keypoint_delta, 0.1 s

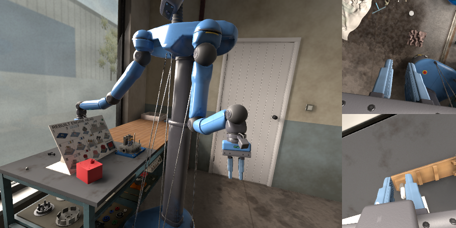R -699 432 1273, 0 100 1, 46 -1 89, 23. L 261 302 546, 6 98 -16, -95 11 30, 24. Base. Camera 527, 1 17 99, 100 -8 0

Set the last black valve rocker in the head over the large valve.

R500500502500501499500501499 L500499502500500500500500500 B513496528
